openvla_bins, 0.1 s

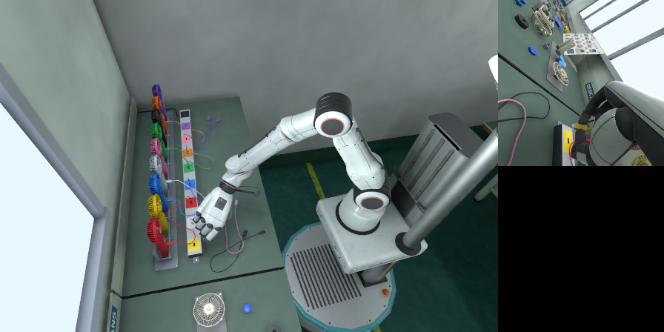R -167 262 1142, -48 68 55, -18 54 -82, 0, tips 24 52 154, 27 80 156, 9 64 89, -14 61 79, -31 60 72. Base. Camera 1137, -1 -64 -77

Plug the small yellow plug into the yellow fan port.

128 125 126 121 136 137 1 128 128 128 128 128 128 128 128 128 128 128 128 128 128 128 128 128 128
